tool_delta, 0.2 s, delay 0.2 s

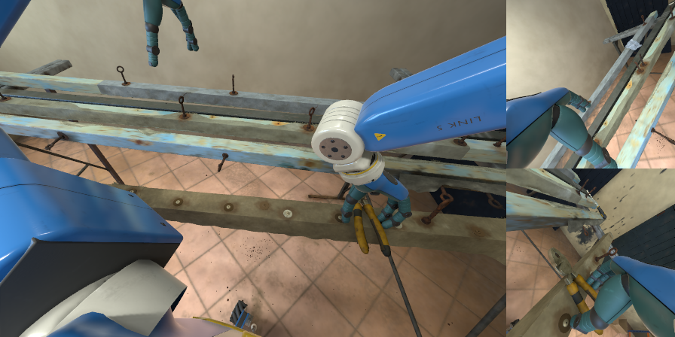R 237 361 204, 1 98 -21, 100 -2 -5, 59, tips 15 4 124, 21 78 125, 4 79 125. L -166 130 467, 0 100 0, -48 0 -88, 96, tips 15 12 123, 21 -106 124, 4 -106 125. Camera 1509, 0 72 69, 100 0 0

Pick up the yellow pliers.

R500503503498500500480t501521499i499489499m500494499 L501499500500500500500
